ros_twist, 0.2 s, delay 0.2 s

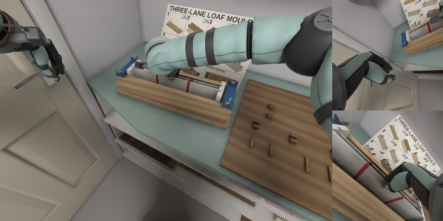R 628 -24 113, 16 -5 -99, 90 -41 17, 0, tips 12 34 104, 18 43 106, 2 44 105. L 464 263 252, 0 0 -100, -99 -17 0, 13, tips 13 -27 104, 17 -52 106, 4 -52 106. Base. Head 0 40. Camera 164 1 468, 65 0 -76, 0 -100 0

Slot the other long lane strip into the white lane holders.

right_twist: {linear: {x: 0.000, y: 0.000, z: -0.027}, angular: {x: -0.01, y: 0.01, z: 0.00}}
right_gripper: {position: 0.000}
right_thumb: {thumb_x: 0.000, thumb_y: 0.000, thumb_z: 0.000}
right_index: {index_x: 0.000, index_y: 0.000, index_z: 0.000}
right_middle: {middle_x: 0.000, middle_y: 0.000, middle_z: 0.000}
left_twist: {linear: {x: 0.000, y: 0.000, z: 0.000}, angular: {x: 0.00, y: 0.00, z: 0.00}}
left_gripper: {position: 0.014}
left_thumb: {thumb_x: 0.000, thumb_y: 0.000, thumb_z: 0.000}
left_index: {index_x: 0.000, index_y: 0.000, index_z: 0.000}
left_middle: {middle_x: 0.000, middle_y: 0.000, middle_z: 0.000}
cmd_vel: {linear: {x: 0.000, y: 0.000}, angular: {z: 0.00}}
head: {pan: 0.00, tilt: 0.00}
